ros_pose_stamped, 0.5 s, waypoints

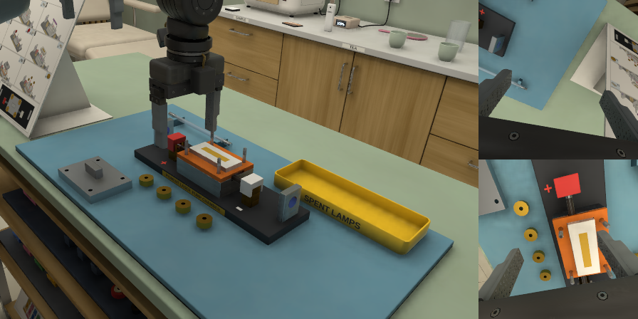R 566 -189 964, 0 0 -100, 97 -26 0, 92. L 626 70 1098, 0 0 -100, 0 100 0, 110. Camera 50 -554 1258, 78 40 -48, 49 -87 7
right_pose: {position: {x: 0.5659, y: -0.1886, z: 0.9640}, orientation: {x: -0.793, y: -0.609, z: 0.001, w: 0.001}}
right_gripper: {position: 0.0922}
left_pose: {position: {x: 0.6262, y: 0.0696, z: 1.0980}, orientation: {x: 0.000, y: 1.000, z: 0.000, w: 0.001}}
left_gripper: {position: 0.1100}

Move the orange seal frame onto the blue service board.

right_pose: {position: {x: 0.5905, y: -0.2279, z: 0.9386}, orientation: {x: -0.794, y: -0.608, z: 0.003, w: -0.002}}
left_pose: {position: {x: 0.6262, y: 0.0697, z: 1.0978}, orientation: {x: 0.000, y: 1.000, z: 0.000, w: 0.001}}
